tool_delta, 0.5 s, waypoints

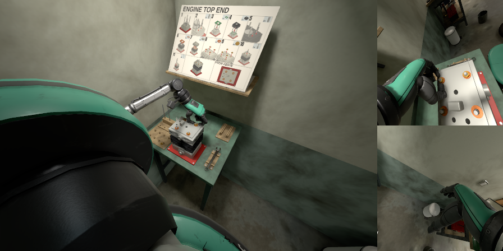R 576 148 -108, 0 100 0, 68 0 73, 96, tips 15 -12 123, 21 106 124, 4 106 125, -13 107 122, -28 104 102. L 36 456 456, 0 100 1, -96 0 27, 10, tips 17 -29 106, 18 -64 108, 6 -44 73, -10 -41 63, -22 -40 57. Base. Head 43 45. Camera 641, 0 71 70, 100 1 0

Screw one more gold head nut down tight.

R500499500 L503504501499501378501t500500500i499500499m500500501r500501503l501500502
